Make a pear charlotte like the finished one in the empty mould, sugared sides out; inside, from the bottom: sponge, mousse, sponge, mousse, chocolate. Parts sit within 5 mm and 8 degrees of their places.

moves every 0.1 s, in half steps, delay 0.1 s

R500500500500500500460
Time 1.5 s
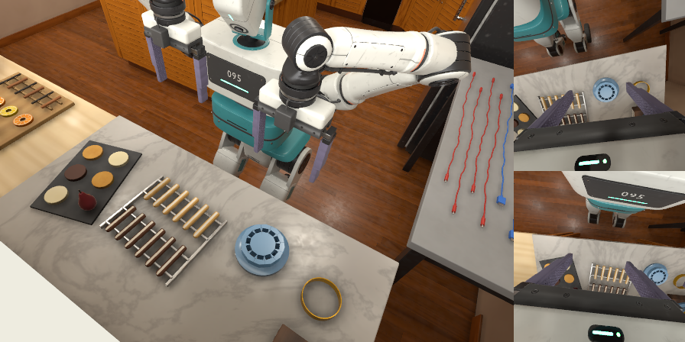C550 R456617412500600500581500442128e411563471 L518622357500600500582500442128e588571379

R489504507500514500460
R472512519498536500460
R448520535498562502460e478500562
R429526547498584502476e476502582
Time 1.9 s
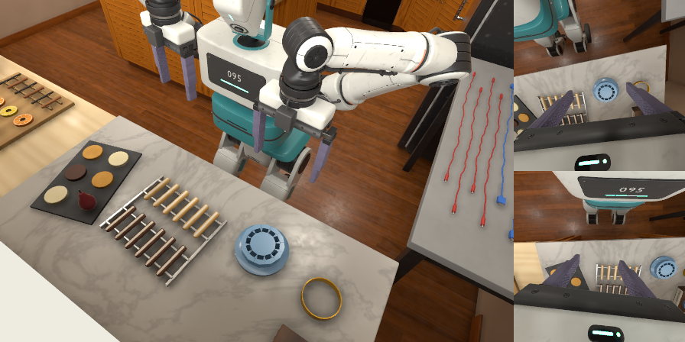C550 R452619415500600499569500428083e409563474 L518622357500600500582500442128e588571379

R421528553496598500500e462520583
R418530554494600499500e448540575
R418532554496600500500e449548571
R421530553496602500500e453554568
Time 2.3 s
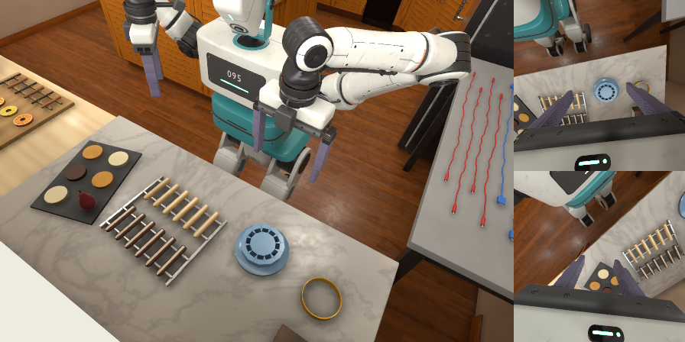C550 R434625426499600496503496400070e401568492 L518622357500600500582500442128e588571379

R420530555496602500500e457560568
R418532554494600497500e465564569
R418532554494600497500e466574565
R418530554494602497500e472580560
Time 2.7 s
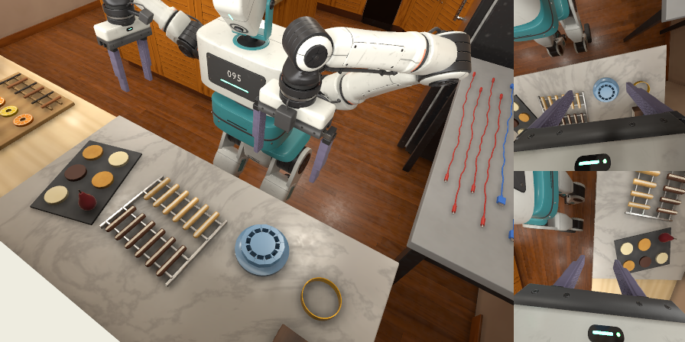C550 R416632438497600493432493427070e391581508 L518622357500600500582500442128e588571379

R419530552494602495500e478584556
R418530554494600495500
R418530554494600495500
R419530552492600495500
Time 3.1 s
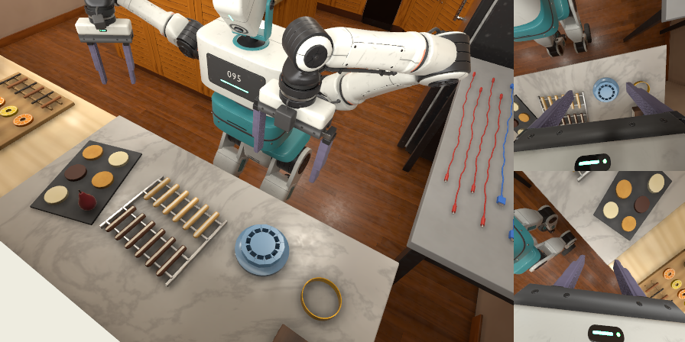C550 R398639450496600491400495495070e386600521 L518622357500600500582500442128e588571379

R431526546494586495500
R446520535496566498500
R468510521498540500500
R487504509500516500500
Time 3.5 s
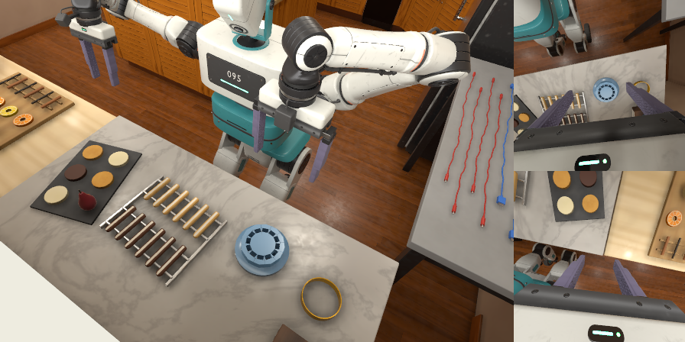C550 R385645459494599489414501551070e386616530 L518622357500600500582500442128e588571379

R496500502
hold
hold
B500500503
B500500511
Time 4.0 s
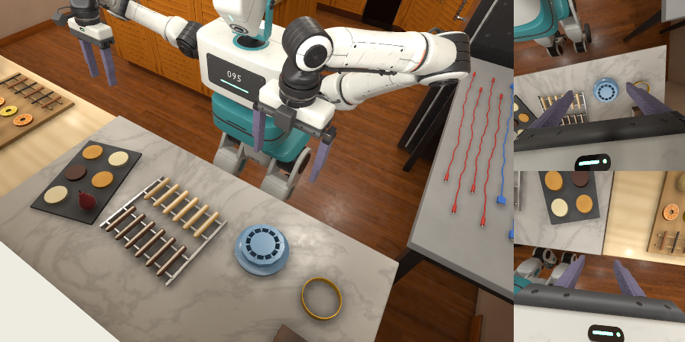C550 R384645459494599490416500554070e387617530 L518622357500600500582500442128e588571379

B500500523
B500500535
R502500498 L502500500 B500500545
B500500553
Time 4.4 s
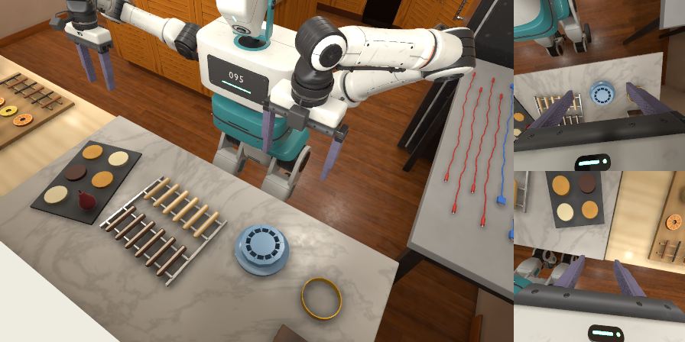C550 R384645451494599489413500549070e383617522 L525622358500600500585500447128e593571385

L502500500 B500500561
R500500498 B500500568
B500500573
B500500575
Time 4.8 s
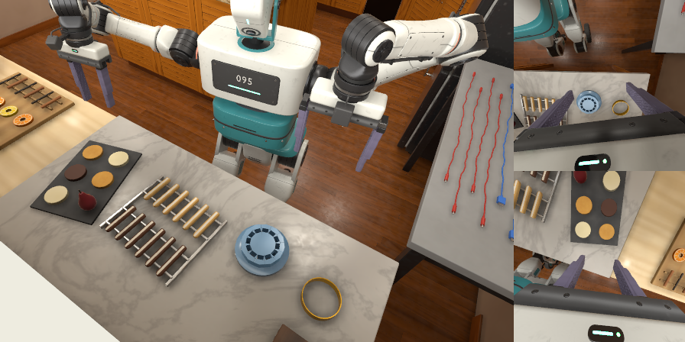C550 R391645425497599489404500529070e373616490 L548622363500600500594500467128e611572407

B500500577
B500500577
B500500575
B500500571
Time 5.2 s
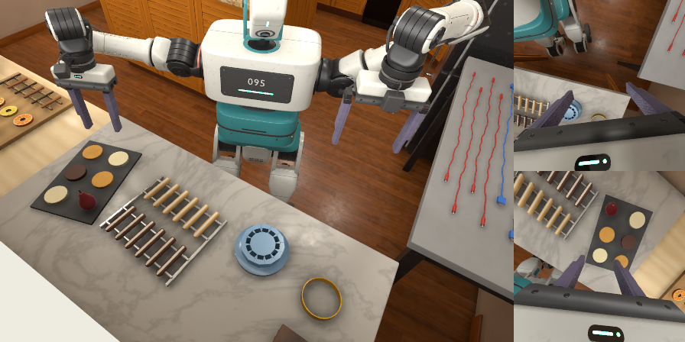C550 R402645401499599488400500509070e371616465 L568622374500600500599500487128e620572426

B500500566
B500500559
B500500550
B500500540
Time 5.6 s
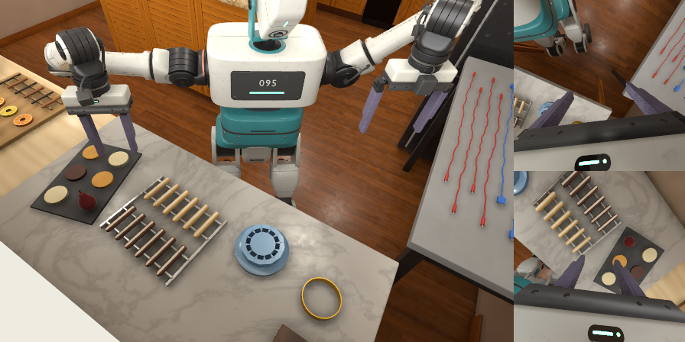C550 R417645381501599489401500488070e374616437 L586622388500600500600500507128e626572449

B500500530
R498500502 B500500520
hold
L498500498 B491500493
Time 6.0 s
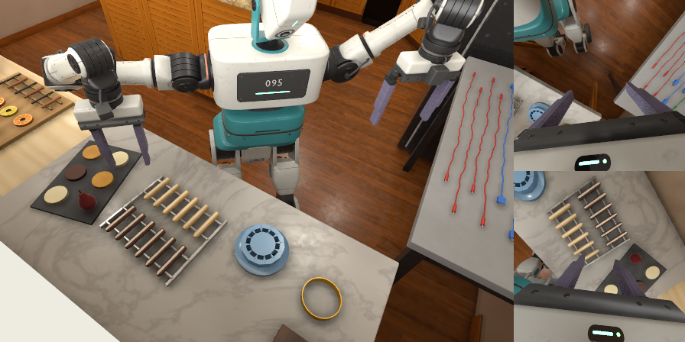C550 R426645372503599489402500479070e378617424 L594622396500600500599500517128e627572461

B476501475
R497498506 B463501462
R497496508 L497496506 B459501458
B465501465
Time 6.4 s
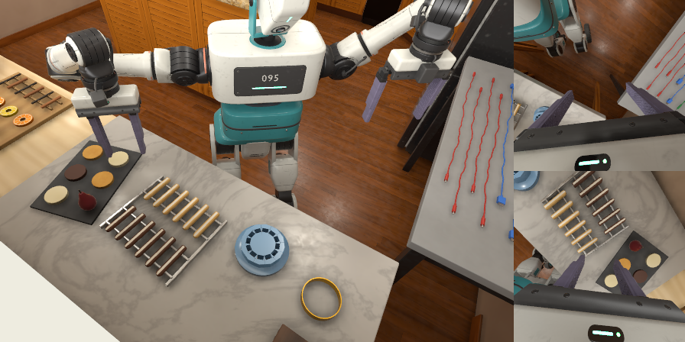C550 R419645387502599489401500485070e374617442 L588622399500600500599500511128e625571462

B480501480
hold
L502504496
R500502496
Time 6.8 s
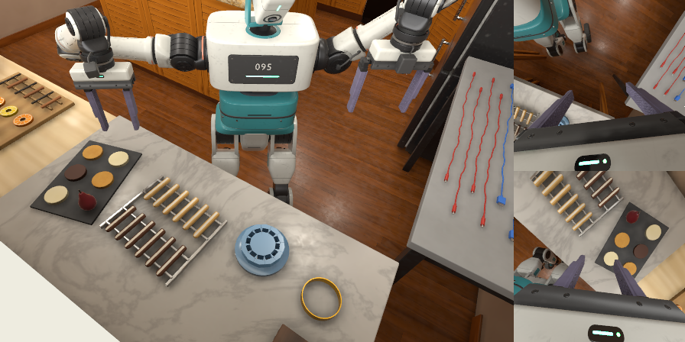C550 R412644404501599488400500492070e371617462 L581622404500600500600500504128e622571464

hold
L500498502
hold
hold
R496504498
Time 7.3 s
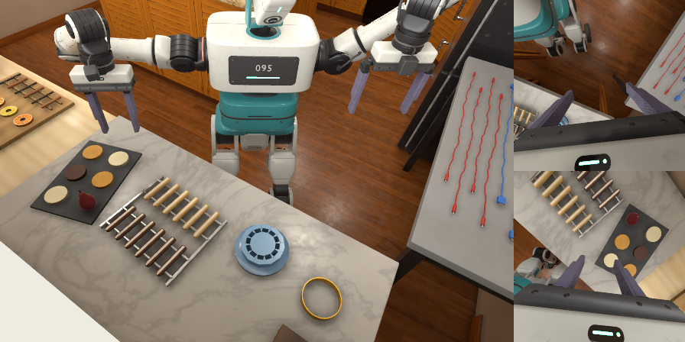C550 R413645403501599488400500491070e371617460 L581622403500600500600500504128e623571464

R477524484496500500500
R455550468492500499500
R430576453488500499500
R417592444486500499500
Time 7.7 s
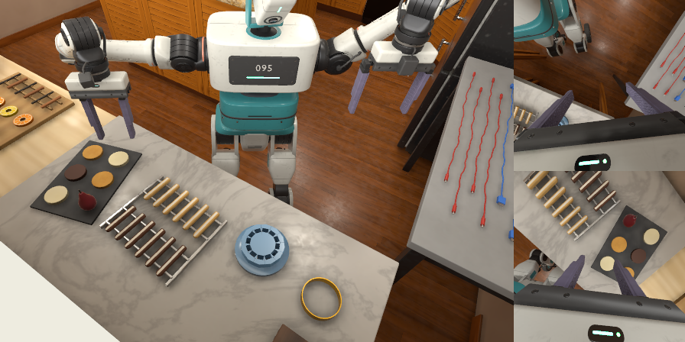C550 R408650399502599486400500491070e371622463 L582622404500600500600500504128e623571464

R429594449488502501500
R450582461490502501500
R474550477
R493518491496500502500
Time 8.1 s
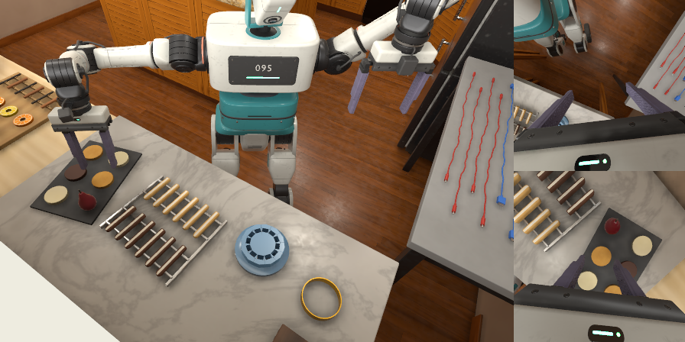C550 R393670388503597478400501492070e370633470 L581622403500600500600500504128e623571464

hold
hold
hold
R505520494
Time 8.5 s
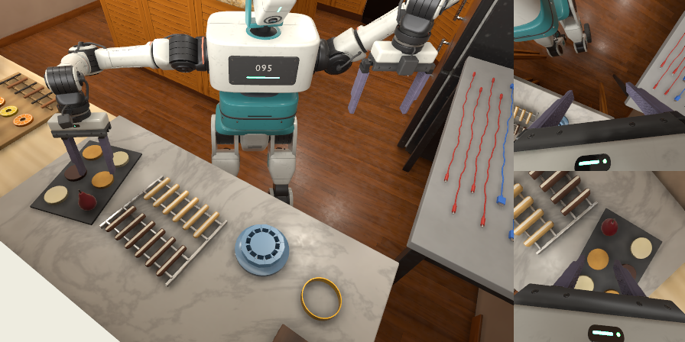C550 R392672387502597476400500492070e371634471 L581622404500600500600500504128e623571464

R507540491
R505542490
R503532494
R500516496
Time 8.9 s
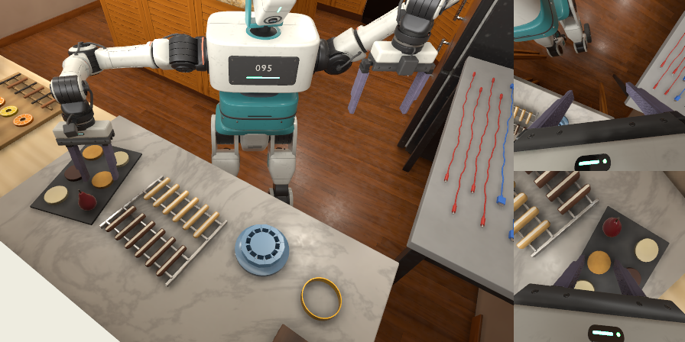C550 R393679386502597476400500492070e371634471 L581622403500600500600500504128e623571464

hold
R500500500
hold
R500500500500500500488
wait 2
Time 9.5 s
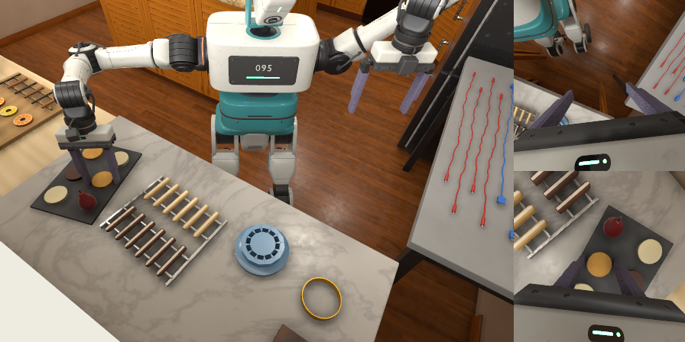C550 R393681385502597476400500492070e371634471 L581622404500600500600500504128e623571464

hold
hold
R500500500500500500497
hold
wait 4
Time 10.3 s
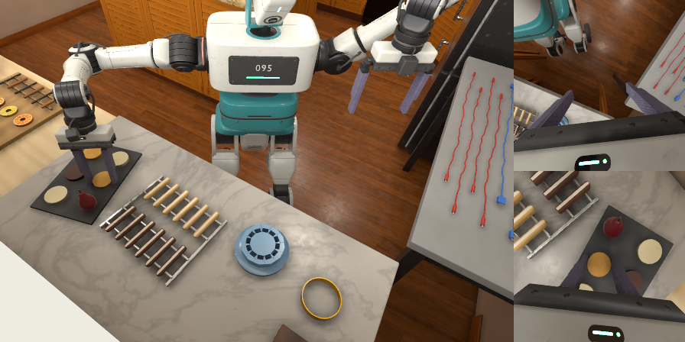C550 R393681385502597476400500492056e371634471 L581622404500600500600500504128e623571464

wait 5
R500480500
R500464500
R500474500
R500492500
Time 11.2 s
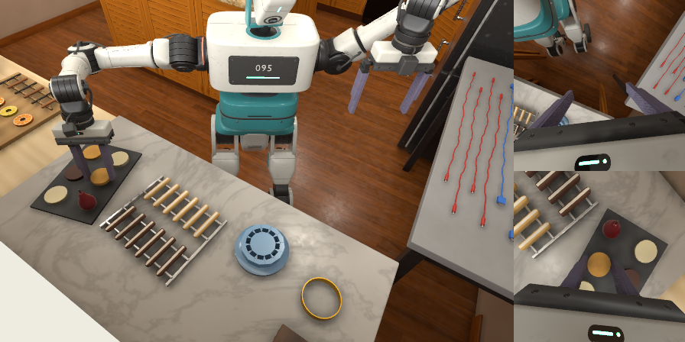C550 R393676385502597476400500492056e370633470 L581622404500600500600500504128e623571464

hold
hold
R517484494500498500500
R540472482500494500500
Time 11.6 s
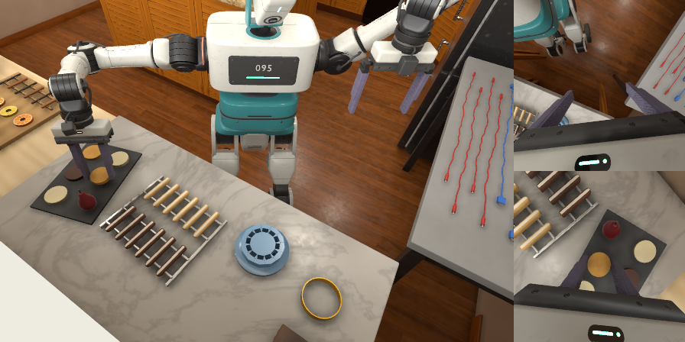C550 R393675385502597476400500492056e370633470 L581622404500600500600500504128e623571464

R576476465500490500500
R605488452500486500500
R618492447500484500500
R620492445500484500500
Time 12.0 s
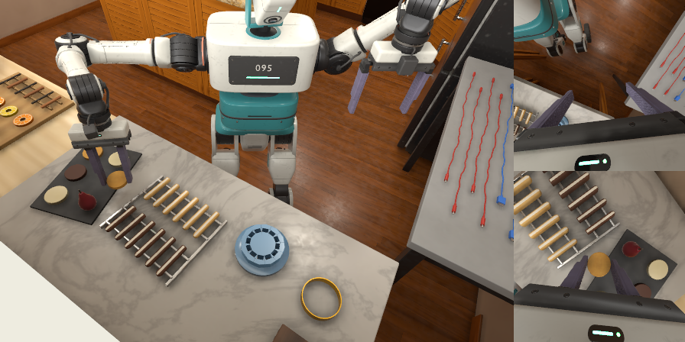C550 R412671377503597477401499483056e371621459 L581622404500600500600500504128e623571464

R622492445500484500500
R622494443500484498500e556432403
R622492443498484498500e565442406
R622492445498484498500e573452411
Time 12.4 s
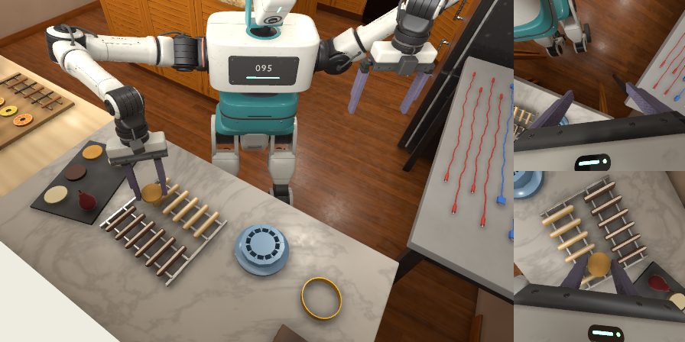C550 R438669365506597478404499472056e381604437 L581622404500600500600500504128e623571464

R622492445498484498500
R620492443498484498500
R622492441498484498500
R622492441498484498500
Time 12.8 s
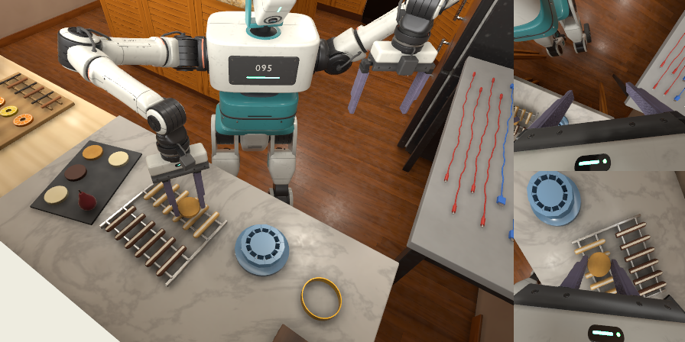C550 R465668353508597479408499461056e399596418 L581622404500600500600500504128e623571464

R620490443498484498500e604492440
R620490443498484498500
R622492441496484498500
R616500445496486498500
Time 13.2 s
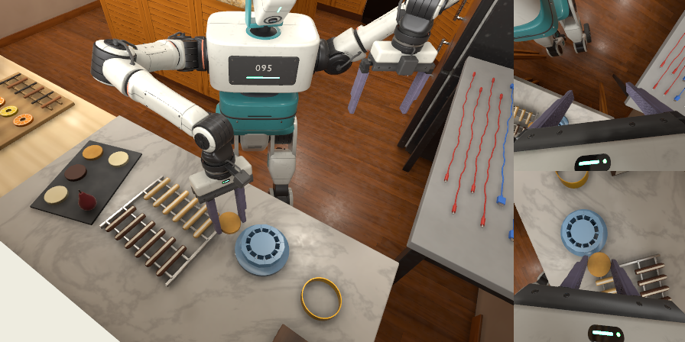C550 R492666341511597480414500450056e423595404 L581622404500600500600500504128e623571464

R591514457496488498500
R559528470498492500500
R528522483498496500500
R509508493
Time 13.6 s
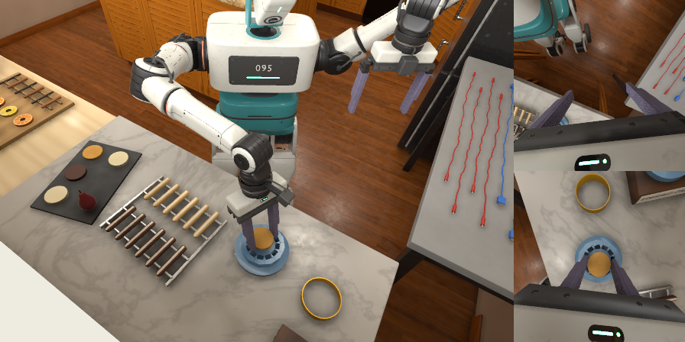C550 R509670334513597481418500443056e443600397 L581622404500600500600500504128e623571464

hold
R498500498
hold
hold
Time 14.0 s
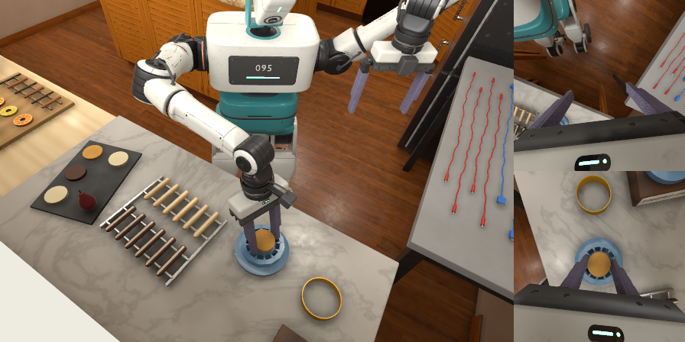C550 R510670333513597480418500443056e444601396 L581622404500600500600500504128e623571464

hold
R500508498
R500514498
hold
R500502500
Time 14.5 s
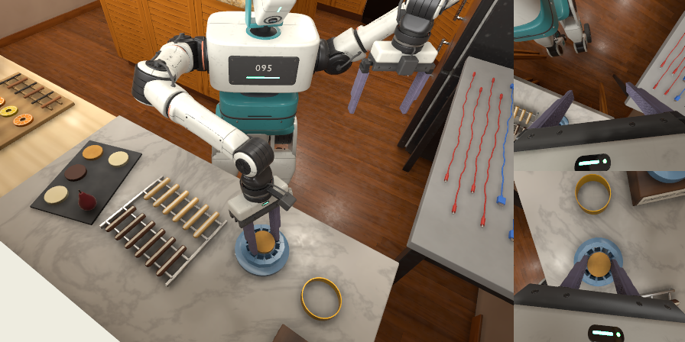C550 R509672333514597480418500443056e444602396 L581622404500600500600500504128e623571464

hold
hold
R500502500498500500514
hold
hold
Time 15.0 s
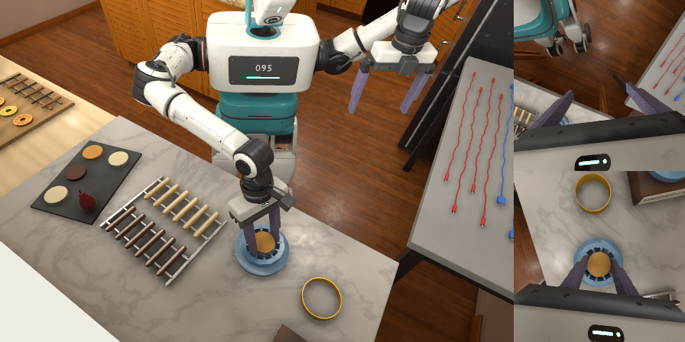C550 R510673333514597480418500443056e444602396 L581622404500600500600500504128e623571464

R500500500
hold
R493484505
R483464512500498500500
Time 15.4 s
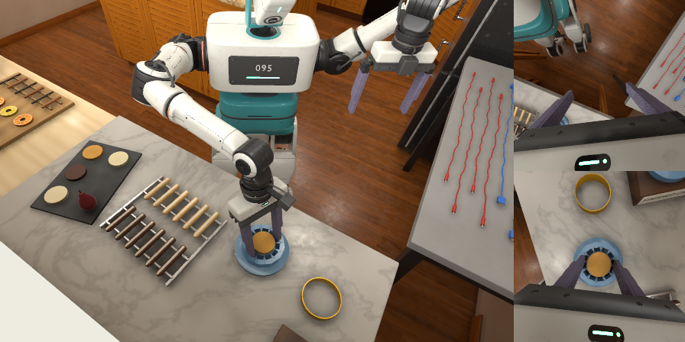C550 R509673333514597479418499443070e444602396 L581622404500600500600500504128e623571464

R453466532502494500500
R418486554502490500500
R399498567500486500500
R393500570502486500500e381486551
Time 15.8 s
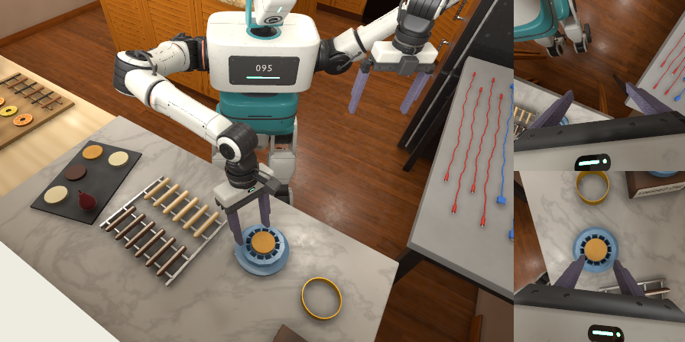C550 R499667340514597480420499440070e431598400 L582622404500600500600500504128e623571464

R393502572504486500500
R395502572504486500500
R395502572502486502500
R395502572502486502500
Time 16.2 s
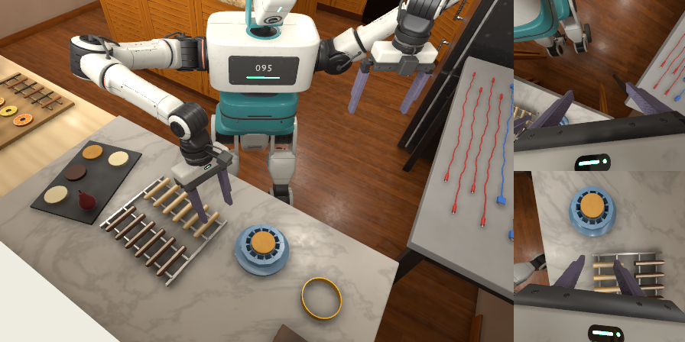C550 R476667355517597482427500431070e405597412 L581622404500600500600500504128e623571464

R393502572502486502500
R393502572504486500500
R393502572504484500500
R393502570502484502500
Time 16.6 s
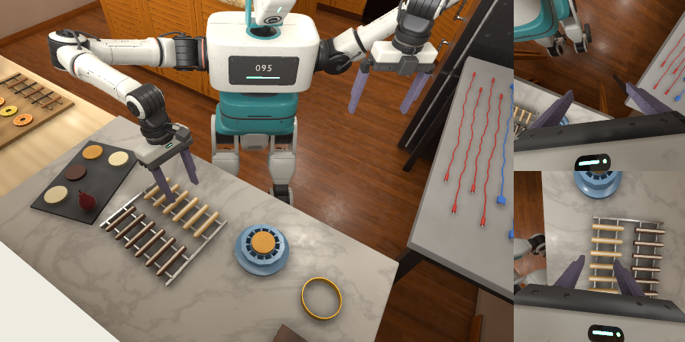C550 R453667370518597483435500424070e384604431 L581622404500600500600500504128e623571464

R393500570502486502500
R395500572502486502500
R395502572502486502500
R393502572502486500500
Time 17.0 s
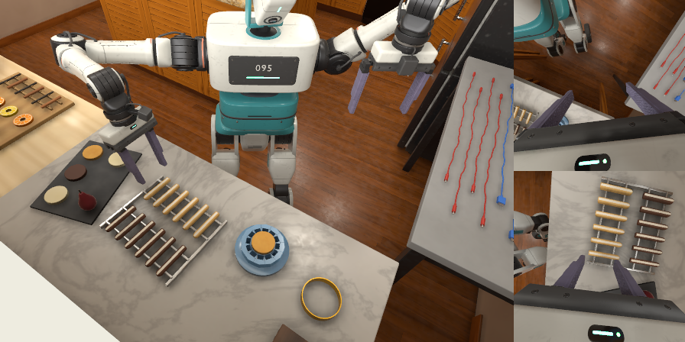C550 R430667386520597485444499417070e372618454 L581622404500600500600500504128e623571464

R393502572504486500500e496568588
R393504570502486502500e505568573
R410516560502488502500
R435530546504490502500
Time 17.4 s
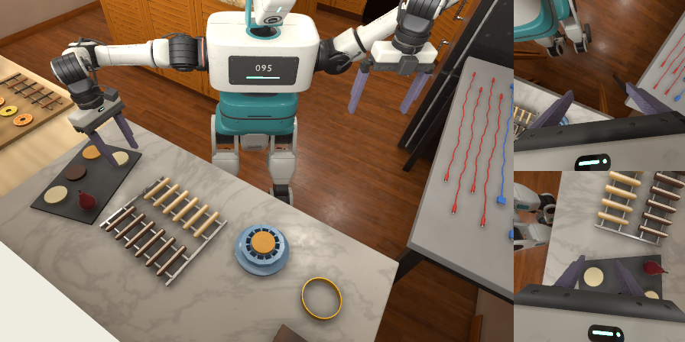C550 R406667401522597487453499412070e371634474 L581622404500600500600500504128e623571464

R463526527504494502500e505508533
R485514509e500492516
Re500494504
hold
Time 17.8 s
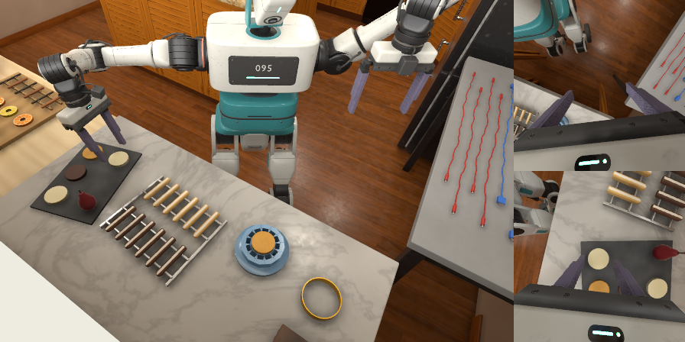C550 R397672407522597489457500410070e372638482 L581622404500600500600500504128e623572464

hold
R500502500500500500500
hold
R504514500
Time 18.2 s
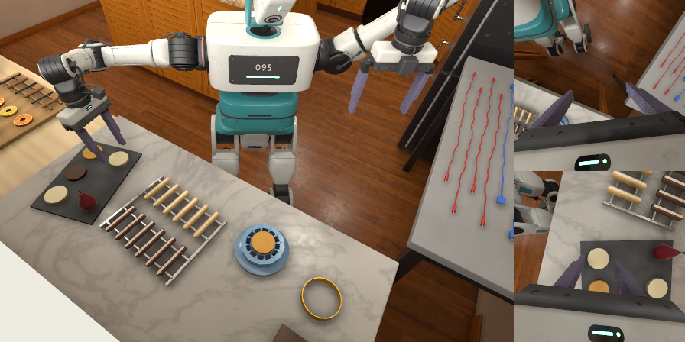C550 R397672407522597490457500410070e372638482 L581622404500600500600500504128e623571464

R510534499
R512540499
R510534499
R506520499
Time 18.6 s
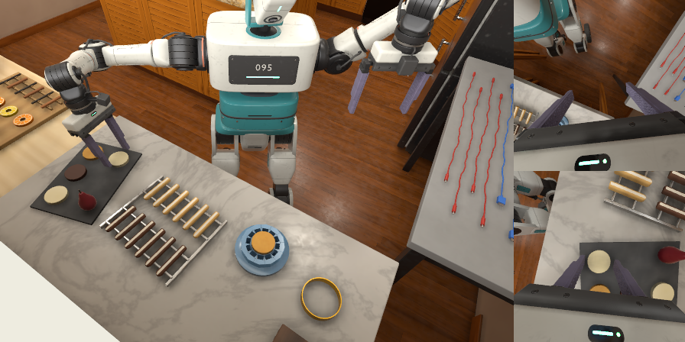C550 R399678407522597490457500410070e372638483 L581622404500600500600500504128e623571464

R502508498
hold
hold
R500500500500500500488
hold
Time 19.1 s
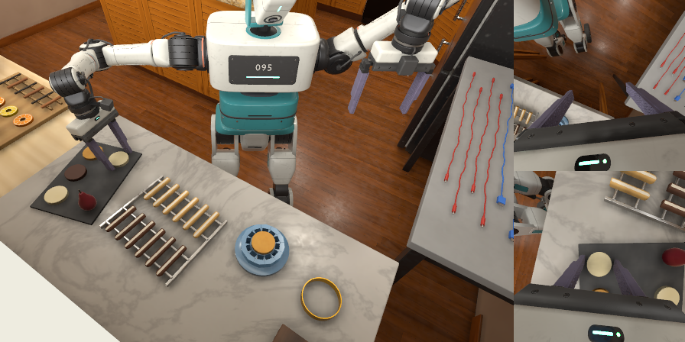C550 R400681407522597490457500410070e372638484 L581622404500600500600500504128e623571464

hold
hold
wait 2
R500500500500500500497
hold
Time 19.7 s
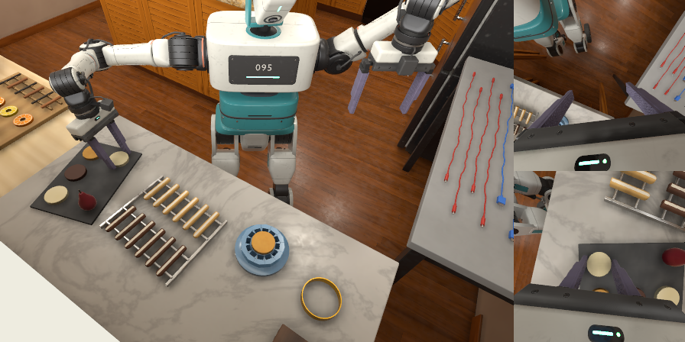C550 R400681407522597490457500410058e372638484 L581622404500600500600500504128e623571464

hold
hold
R500480500
R500464500
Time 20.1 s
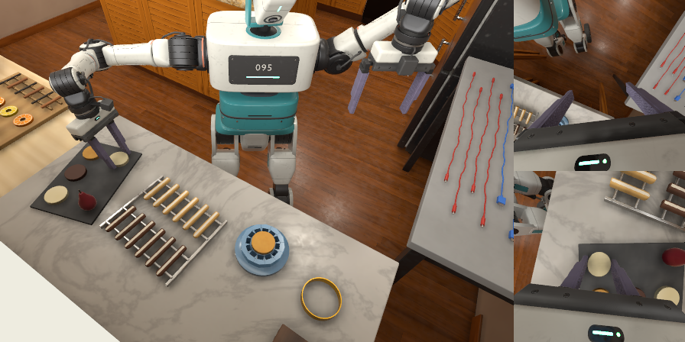C550 R400680407522597490457500410055e372638484 L581622404500600500600500504128e623571464

R500474500
R500492500
hold
hold
R517484490500502500500
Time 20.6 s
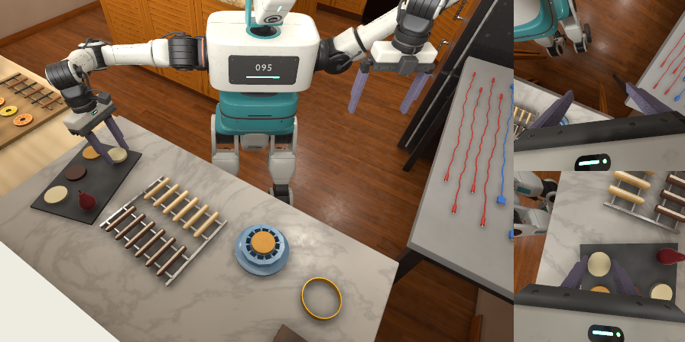C550 R400676407522597490457500410055e372637483 L581622404500600500600500504128e623571464

R539470474500504500500
R569474450500510502500
R597484433500514500500
R612490426500516500500
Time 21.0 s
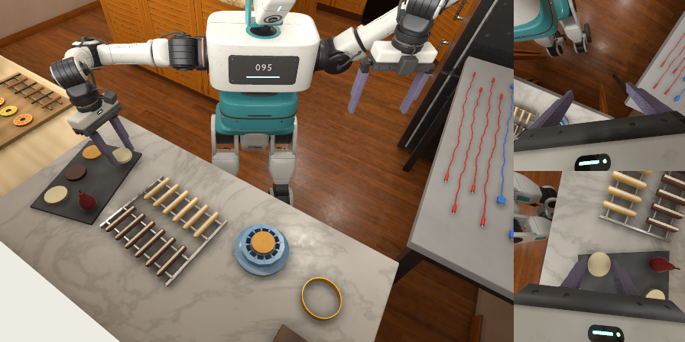C550 R408671401521597489453500412055e370632475 L581622404500600500600500504128e623571464

R614490423500516500500
R614490423500516500500
R614490423498516498500e539434387
R614490423498516498500e553434391
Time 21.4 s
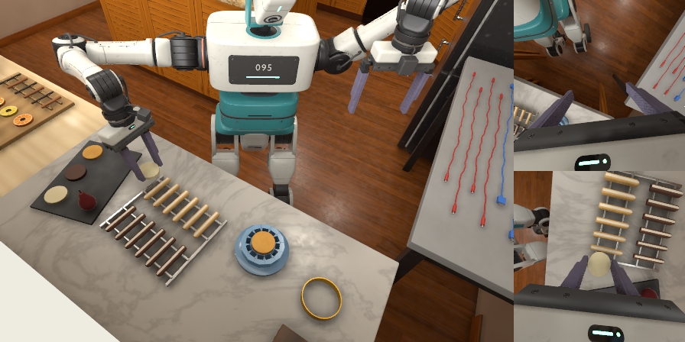C550 R433669384518598488443500418055e373617450 L581622404500600500600500504128e623571464

R612488422498516498500e569438392
R614490423498516498500e578452397
R612490422496516500500e588462404
R612488420496516500500e597468411
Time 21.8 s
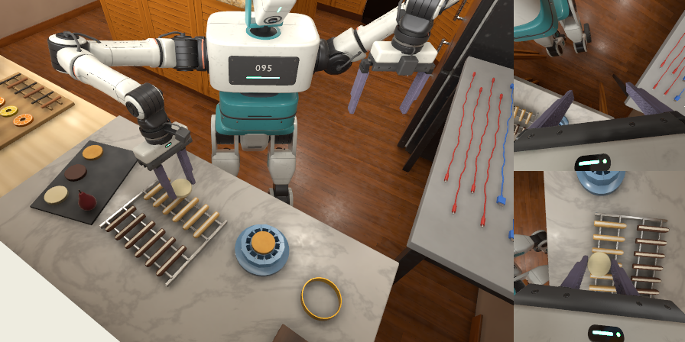C550 R458667368517597486434500425055e388603425 L581622404500600500600500504128e623571464

R614488421498516498500e604474420
R614488421498516498500
R612490420496516498500
R612490420496516498500
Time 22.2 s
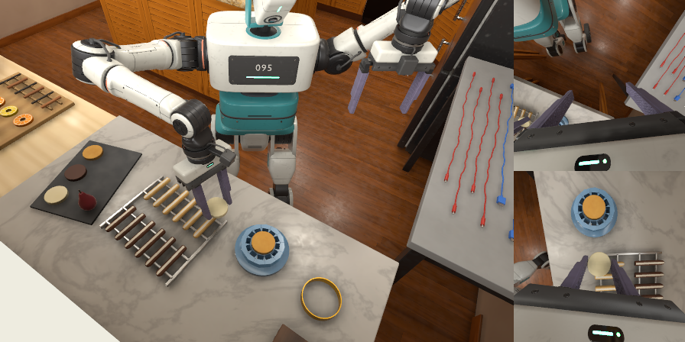C550 R483664351515597484425500433055e412597407 L581622404500600500600500504128e623571464

R608494424496514498500
R586512438496512500500
R559528455496508500500
R529522475
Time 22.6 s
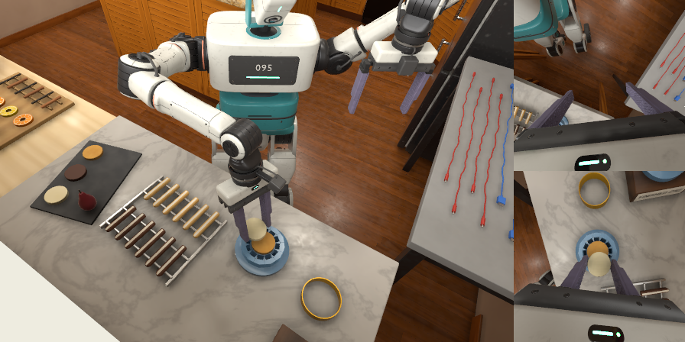C550 R506665336514597481419500442055e439600397 L582622403500600500600500504128e623571464

hold
R498500498
hold
hold
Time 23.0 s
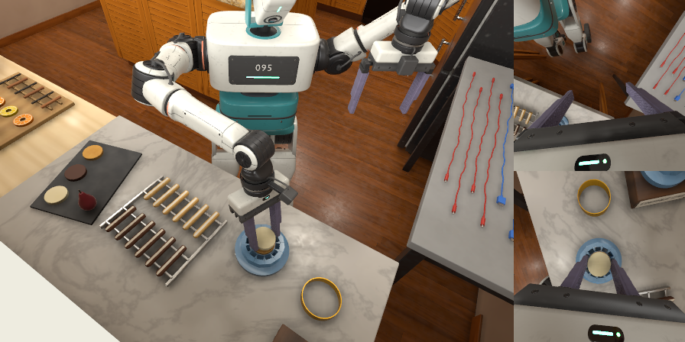C550 R509667333514597480418500443055e444602396 L581622404500600500600500504128e623571464

R498500498500502500500
hold
hold
R500510500
